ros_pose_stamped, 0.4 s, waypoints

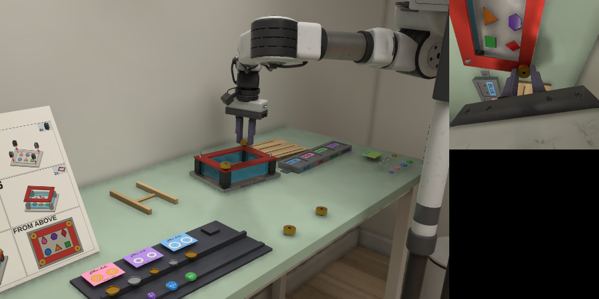R 671 79 77, 1 0 -100, 97 22 1, 24. Base. Camera -189 1127 499, 63 -71 -32, -74 -67 3
pose: {position: {x: 0.6712, y: 0.0787, z: 0.0774}, orientation: {x: 0.623, y: 0.782, z: 0.003, w: 0.002}}
gripper: {position: 0.0245}
base: {forward: 0.0000, left: 0.0000, turn_left: 0.000}

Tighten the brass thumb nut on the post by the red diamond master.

pose: {position: {x: 0.6717, y: 0.0793, z: 0.0744}, orientation: {x: 0.896, y: 0.445, z: 0.002, w: 0.000}}
gripper: {position: 0.0183}
base: {forward: 0.0001, left: 0.0000, turn_left: 0.000}
